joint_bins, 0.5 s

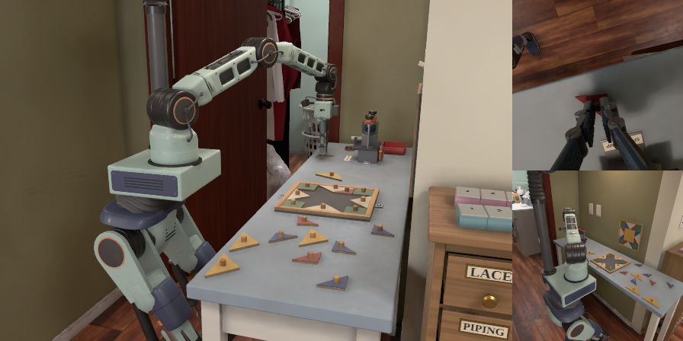R joints -64 62 0 47 0 71 64, 332 605 38, 0 0 -100, 1 100 0, 12. Torso joints 337. Base. Camera 668 -1214 461, -30 92 -27, 95 31 0

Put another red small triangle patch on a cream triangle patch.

139 83 129 196 127 104 114 0 128 128 128 128
